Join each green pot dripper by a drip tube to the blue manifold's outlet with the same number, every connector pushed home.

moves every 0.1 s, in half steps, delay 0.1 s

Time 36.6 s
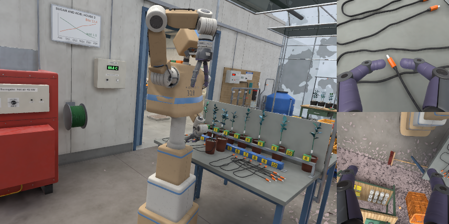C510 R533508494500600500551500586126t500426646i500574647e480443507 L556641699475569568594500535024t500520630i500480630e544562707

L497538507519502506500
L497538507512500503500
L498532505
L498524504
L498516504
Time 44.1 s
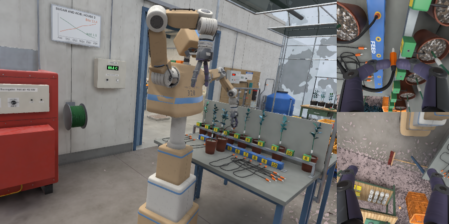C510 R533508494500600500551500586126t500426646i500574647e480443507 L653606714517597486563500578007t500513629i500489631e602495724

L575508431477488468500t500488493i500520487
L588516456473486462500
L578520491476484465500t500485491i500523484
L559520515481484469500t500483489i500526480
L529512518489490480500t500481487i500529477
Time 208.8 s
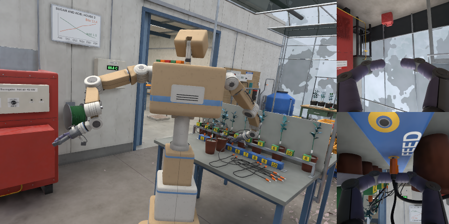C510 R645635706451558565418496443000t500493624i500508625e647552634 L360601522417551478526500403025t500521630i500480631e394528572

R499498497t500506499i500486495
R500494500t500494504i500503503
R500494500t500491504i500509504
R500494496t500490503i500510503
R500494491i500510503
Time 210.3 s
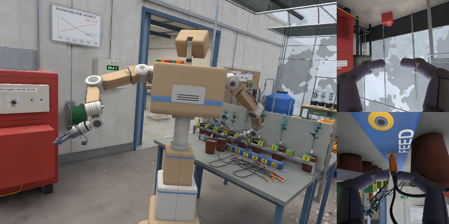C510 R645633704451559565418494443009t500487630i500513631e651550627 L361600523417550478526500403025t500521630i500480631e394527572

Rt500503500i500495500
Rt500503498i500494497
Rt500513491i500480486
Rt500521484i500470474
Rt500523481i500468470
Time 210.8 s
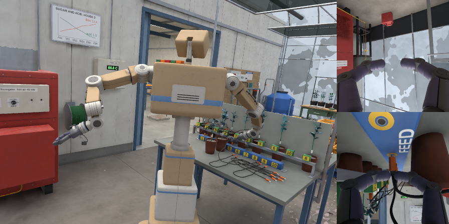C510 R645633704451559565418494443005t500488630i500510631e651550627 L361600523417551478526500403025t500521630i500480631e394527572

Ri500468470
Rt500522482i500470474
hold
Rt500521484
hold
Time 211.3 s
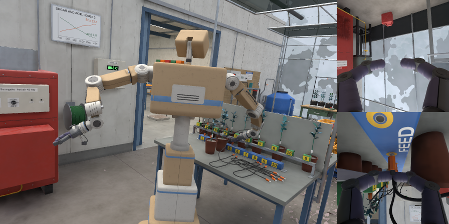C510 R645633704451558565418494443000t500491629i500506628e651550627 L361600523417551478526500403025t500521630i500480631e394527572

hold
Rt500518486i500473479
Rt500509493i500486491
Rt500497500i500503501
Rt500492501i500509503
Rt500492501i500511503
Rt500494501i500510502
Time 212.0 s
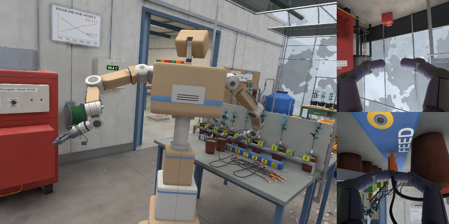C510 R645633704451559565418494443006t500487629i500510629e651550627 L361600523417551478526500403025t500521630i500480631e394527572

Rt500498501i500504501
Rt500501500i500501500
Ri500498500
R501496498
R502496496
R502496496
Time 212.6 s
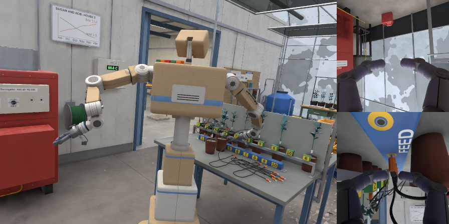C510 R645633704451559565418494443017t500483630i500517631e652550627 L361600523417550478526500403025t500521630i500480631e394527572

R502496496
hold
hold
hold
R501498503t500504500i500495500
R501496503
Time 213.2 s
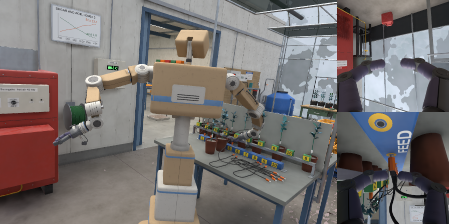C510 R646632703451559565418494443016t500484630i500516631e652550626 L361600523417550478526500403025t500521630i500480631e394527572

Rt500504500i500495500
Rt500503500i500495500
Rt500503500i500495500
Rt500503500i500499500
Rt500503498i500493496
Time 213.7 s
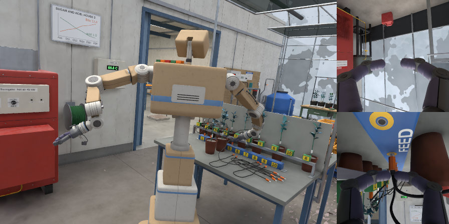C510 R646632703451559565418494443005t500489630i500510631e652550626 L361600523417551478526500403025t500521630i500480631e394527572

Rt500512491i500479485
Rt500519484i500469473
Rt500522482i500467469
R500500500
R499504502t500522481
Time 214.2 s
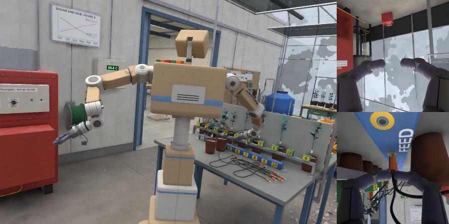C510 R646632703451559565418494443004t500489630i500509631e652550626 L361600523417550478526500403025t500521630i500480631e394527572

R497508501t500523481i500466468
R497514501
R499518497i500468470
R501518494
Rt500520485i500468473
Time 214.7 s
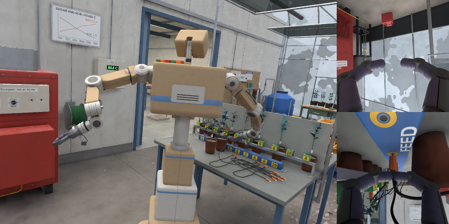C510 R645632705451558565418495443000t500492627i500507628e651551629 L361601523417551478526500403025t500521630i500480631e394527572

hold
hold
R499512497
R496510498
R495518498
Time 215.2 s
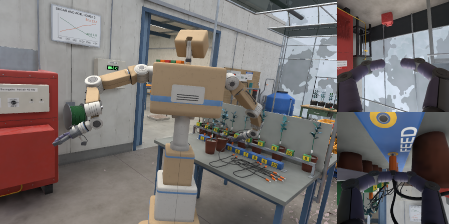C510 R645633705451558565418495443000t500492627i500507628e651551629 L361601523417551478526500403025t500521630i500480631e394528572

R495526496
R495528496
R496528494
hold
hold
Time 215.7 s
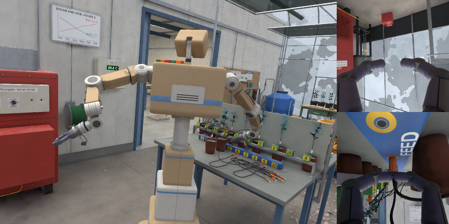C510 R645634705451558565418495443000t500492627i500508628e649552632 L360601523417551478526500403025t500521630i500480631e394527572

R500506496t500519487i500469476
R502494496t500512497i500478492
R506486492t500486515i500506511
R512482483t500468517i500533517
R520476474t500461513i500537512
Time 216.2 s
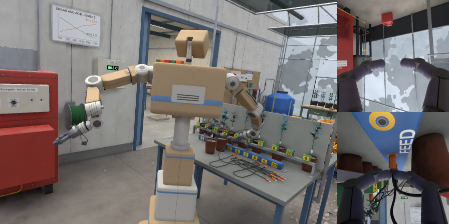C510 R646633704451559564418494443007t500487636i500510636e651550628 L361600523417551478526500403025t500521630i500480631e394528572

R527472459498498499500t500472506i500536508
R528470433490486493500t500489501i500517502
R524472412482472486500t500499500i500505501
R511488413476460476500i500499500
R499506419470452465500
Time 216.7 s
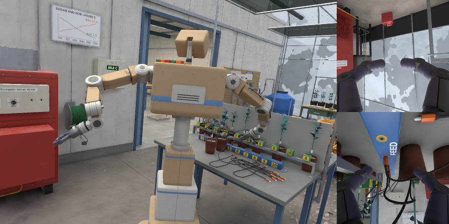C510 R652626687449569552426495433077t500454646i500547647e660541618 L361600523417550478526500403025t500521630i500480631e394527572

R500512428470448460500
R509510432474446460500
R517508433478444455500
R519508438484444458500
R517510446488442458500
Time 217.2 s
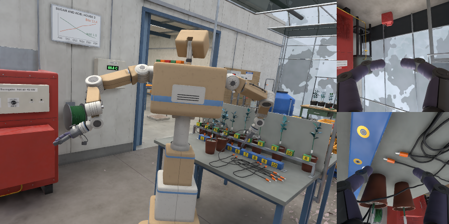C510 R655630667466593511465498406075t500454646i500546647e665528621 L361600523417550478526500403025t500521630i500480631e394527572

R519516452493438457500
R521520459498440460500
R523520462503440460500
R526522466509442460500
R531524470514442458500
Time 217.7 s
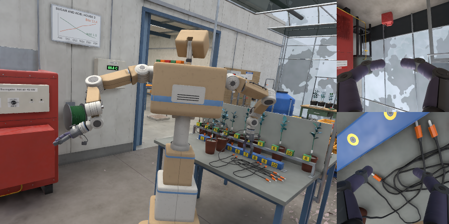C510 R662636655503600500521499402075t500454646i500546647e667525620 L361600523417550478526500403025t500521630i500480631e394527572

R535522476520444456500
R535518481523448458500
R534512489525460463500
R536506494525468468500
R524500500518482480500
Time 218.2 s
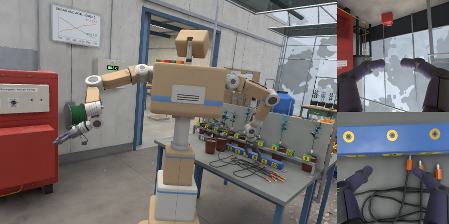C510 R672641650533591526562500422075t500454646i500546647e667525614 L361600523417551478526500403025t500521630i500480631e394527572

R509500500
hold
hold
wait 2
R501498503
R500498504
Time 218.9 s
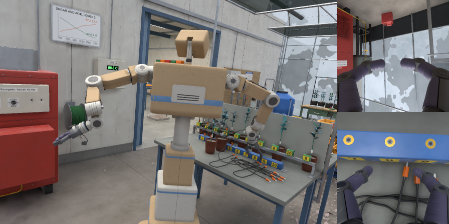C510 R674641650537587533567500425075t500454646i500546647e667527611 L361600523417551478526500403025t500521630i500480631e394527572

hold
hold
hold
R498512499
R499524497
R499524497
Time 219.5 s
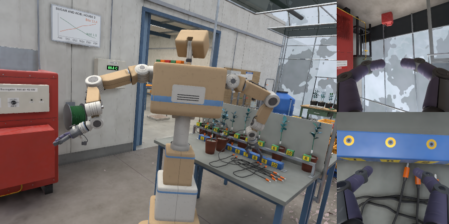C510 R674642650537587533566500425075t500454646i500546647e667528611 L361600523417551478526500403025t500521630i500480631e394527572

R500522500
R500518500
R498514499
R500512500
R499510502
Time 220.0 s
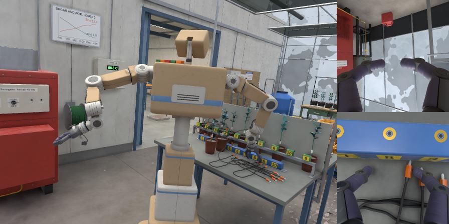C510 R674648650537587533566500425075t500454646i500546647e664534611 L361600523417551478526500403025t500521630i500480631e394527572

R497504503
R492502507
R486502518i500499500
R476502529i500497500
R468502536t500507500i500488500
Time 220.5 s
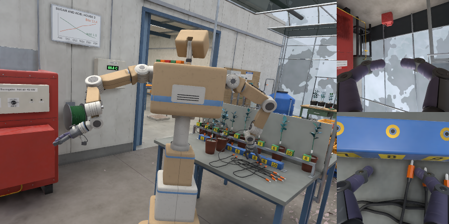C510 R673649651538586533566500425077t500455646i500548647e664536611 L361600523417551478526500403025t500521630i500480631e394527572

R467500535t500515498i500475497
R481494522t500519497i500468495
R498484505t500508499i500482498
R503462499t500486501i500517502
R501448498t500482502
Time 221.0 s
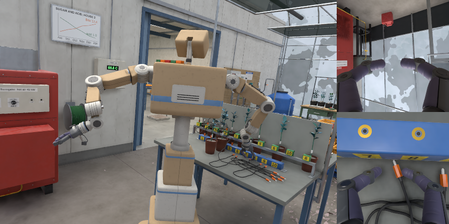C510 R668648658537587533566500425033t500472644i500522643e663537613 L361600523417551478526500403025t500521630i500480631e394527572

R500464500
hold
hold
R500498500
hold
R498494499t500504496i500494494
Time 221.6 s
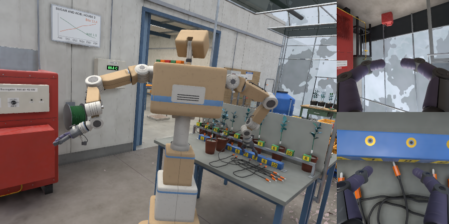C510 R668641657537587533566500425074t500454646i500545647e666530613 L361600523417551478526500403025t500521630i500480631e394527572

R489470495500498500500t500510491i500488485
R478446486497496501500t500512486i500488485
R449444466494492504500t500511488i500489490
R421458447491490509500t500507493i500490496
R404482435488492512500t500504497i500491499
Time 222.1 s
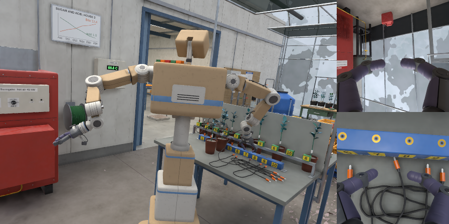C510 R662632654535588533569500427047t500467633i500531632e668522613 L361600523417550478526500403025t500521630i500480631e394527572

R398504435485492515500t500503499
R399522437485492515500t500505500
R399528437485490515500t500506500
R401528436485490515500t500503498i500492497
R405524438485488515500t500502500i500499500
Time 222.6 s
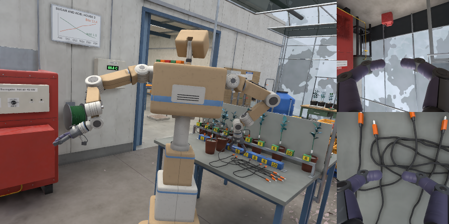C510 R635634636521595523575500433031t500475630i500522631e666529610 L361600523417551478526500403025t500521630i500480631e394527572

R417508445485488513500t500503498i500493497
R437492459490490508500t500501501i500503501
R466488478494494504500i500503501
hold
hold
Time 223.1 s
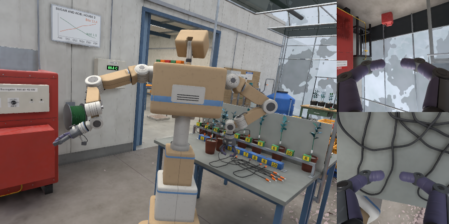C510 R616636623511598514580500440025t500478630i500520630e663538606 L361600523417551478526500403025t500521630i500480631e394527572

R501500503
R501504503
R504524506
R507546510
R508556510
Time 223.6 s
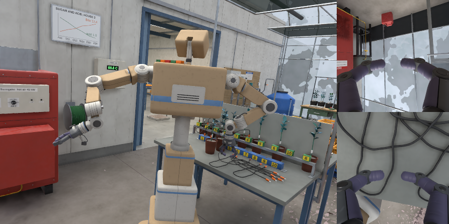C510 R616638623511598514580500441028t500478630i500521630e662539606 L361600523417551478526500403025t500521630i500480631e394527572

R508554510
R504542506501500503500
R501532503
R502522501e491514491
R502514501e493510492
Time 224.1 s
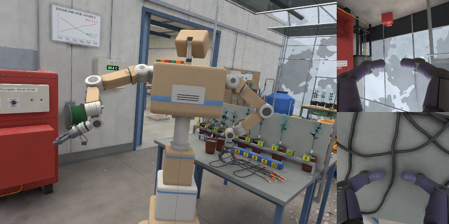C510 R617652625510598515580501441028t500478630i500521630e658546606 L361600523417551478526500403025t500521630i500480631e394527572

R502508501
R501502503
hold
Ri500501501
Rt500505501i500496501
hold
Rt500504500
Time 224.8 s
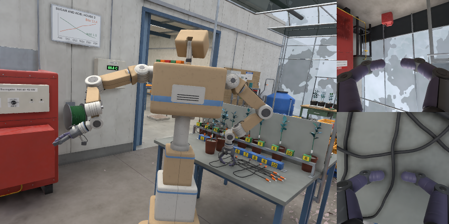C510 R617654625510598515580501441027t500478630i500521630e657547605 L361600523417551478526500403025t500521630i500480631e394527572

Rt500503500i500495500
Ri500495500
Rt500502500
Rt500503501i500496501
Ri500496501
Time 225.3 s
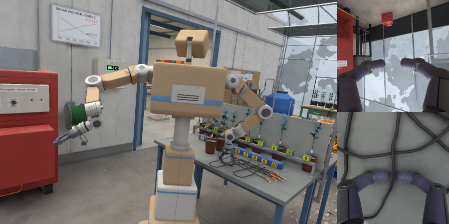C510 R617654625510598515580501441014t500484630i500514630e657547605 L361600523417551478526500403025t500521630i500480631e394527572

Rt500503501i500496501
Rt500503500i500495500
Rt500503500i500495500
Rt500504500i500495500
Ri500495500
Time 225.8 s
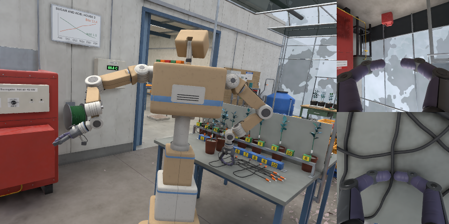C510 R617654625510598515580501441003t500489630i500509630e657547605 L361600523417551478526500403025t500521630i500480631e394527572

Rt500504500i500495500
Rt500502499i500496498
Rt500507496i500489493
Rt500511492i500482487
Rt500512491i500480486
Rt500511492i500481487
R499494502t500511493
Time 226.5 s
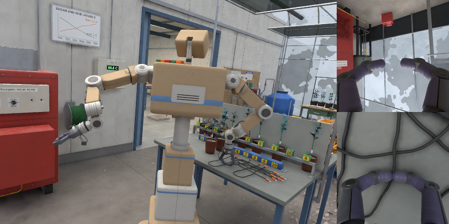C510 R617654625510598515580501441000t500491629i500506630e657547605 L361600523417551478526500403025t500521630i500480631e394527572

R499488502i500482488
R502484501
R502484501t500508496i500486492
Rt500504498i500491496
hold
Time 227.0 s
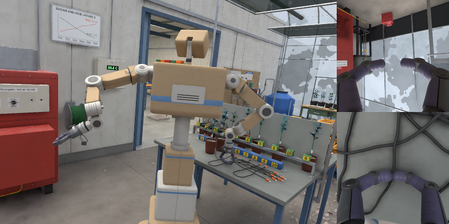C510 R617651625510598515581501441000t500491629i500506630e658546605 L361600523417551478526500403025t500521630i500480631e394527572

R502498501t500505497i500491495
hold
hold
hold
hold
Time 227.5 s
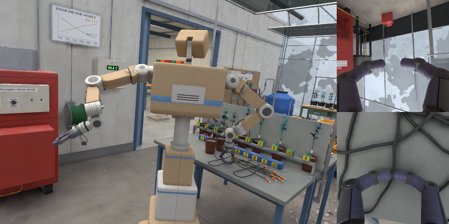C510 R617651625510598515580501441000t500491630i500506630e658545605 L361600523417551478526500403025t500521630i500480631e394527572

hold
hold
hold
hold
hold
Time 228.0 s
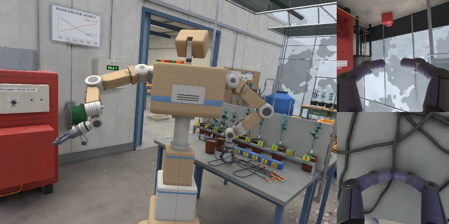C510 R617651625510598515580501441000t500491630i500506630e658545605 L361600523417551478526500403025t500521630i500480631e394527572

hold
hold
hold
hold
R498482499494500504500
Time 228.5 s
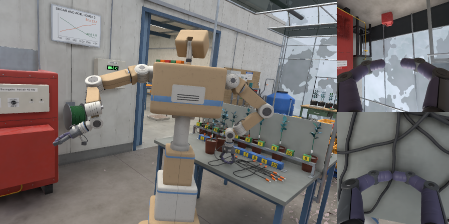C510 R617651625510598515580501441000t500491630i500506630e658545605 L361600523417551478526500403025t500521630i500480631e394527572

R496464494490502508500
R496448489484502512500t500506497i500490494
R495438487480502515500
R494434480477504516500t500508496i500488493
R493438473475504517500t500509495i500486491
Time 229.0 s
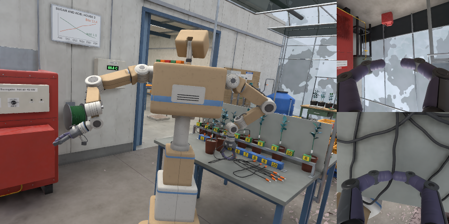C510 R616640623501600504580502440000t500491630i500506630e663537610 L361600523417551478526500403025t500521630i500480631e394527572

R491442465474506519500t500510493i500484489
R492448459474508519500t500511493i500482488
R492458450477508518500t500512492i500481486
R494468445479508517500
R499478438483508514500
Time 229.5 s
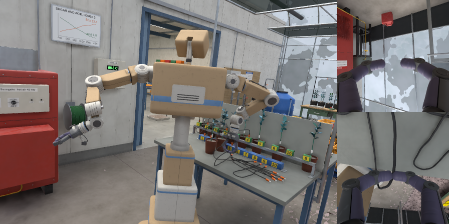C510 R613626612485597483576501435000t500491630i500506630e668524614 L361600523417550478526500403025t500521630i500480631e394527572

R506490437489508510500t500511493i500483488
R512498433493508506500t500507496i500488493
R515504437497508501500t500505497i500490495
R515506447500506500500
R514506460502504501500i500490494
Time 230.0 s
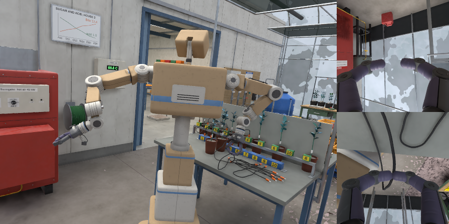C510 R614624594476594476570500429000t500491630i500506631e669516611 L361600523417551478526500403025t500521630i500480631e394527572

R510502478t500506496
R503500493
hold
hold
hold
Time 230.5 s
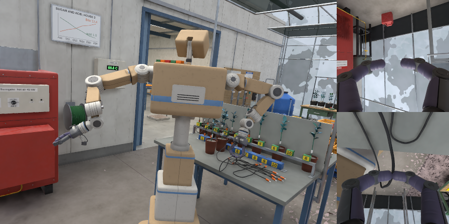C510 R616625588475594477569500428000t500491630i500506631e670515610 L361600523417551478526500403025t500521630i500480631e394527572

R505488494497506501500
R513478482497510503500
R521474468496516505500
R530478458498520504500
R536498459500520500500
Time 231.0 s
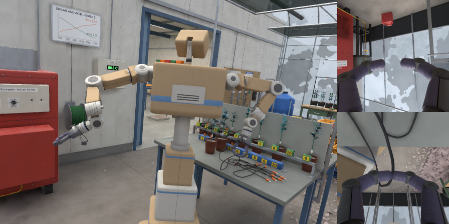C510 R619621583471593477562500421000t500491630i500506631e670510611 L361600523417551478526500403025t500521630i500480631e394527572

R539516463502518496500
R535532470505514494500
R531540475506512492500
R530544478505512489500t500507496i500489493
R527546484505512489500t500508495i500487492
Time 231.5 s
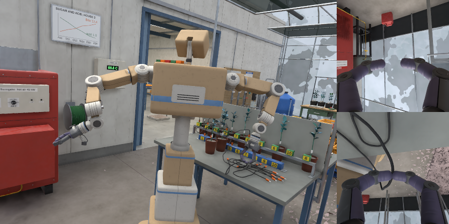C510 R629628574472595484550500413000t500491630i500506631e670513608 L361600523417551478526500403025t500521630i500480631e394527572

R527550488505510489500t500509494i500486490
R526552490506510487500t500510493i500484489
R524550495507510485500t500512492i500482487
R523550497507510485500t500513492i500481486
R520542500503510488500
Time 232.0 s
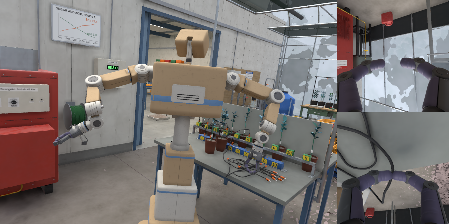C510 R636643571482598492541500409000t500491630i500506631e667525600 L361600523417551478526500403025t500521630i500480631e394527572

R514534502502508490500
R507518503t500511493i500482488
Rt500507496i500488493
Rt500505497i500490495
Ri500490494
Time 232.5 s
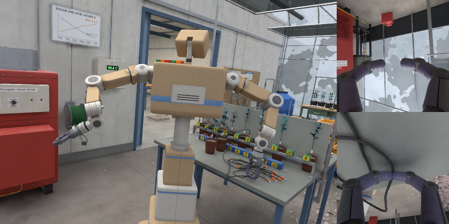C510 R639649571487599495537500407000t500491630i500506631e665530596 L361600523417551478526500403025t500521630i500480631e394527572

Rt500506496
hold
hold
R500482509498500504500
R502466516497500507500
